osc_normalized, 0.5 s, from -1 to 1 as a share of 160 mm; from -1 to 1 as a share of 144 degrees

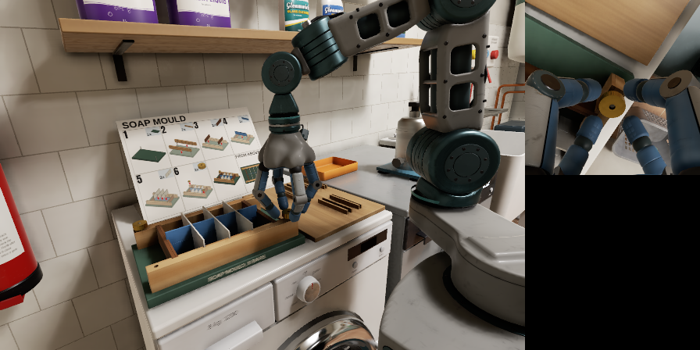R 395 116 86, -1 0 -100, -93 37 0, 39, tips 0 -29 158, 29 0 158, 0 29 157, -29 0 157. Base. Camera 7 466 327, 76 -57 -30, -61 -79 -7

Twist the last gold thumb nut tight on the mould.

[-0.002, -0.001, -0.019, 0.002, 0.000, 0.304, 0.52, 0.000, 0.000, 0.000, 0.000, 0.000, 0.000, 0.000, 0.000, 0.000, 0.000, 0.000, 0.000, 0.000, 0.000, 0.000]
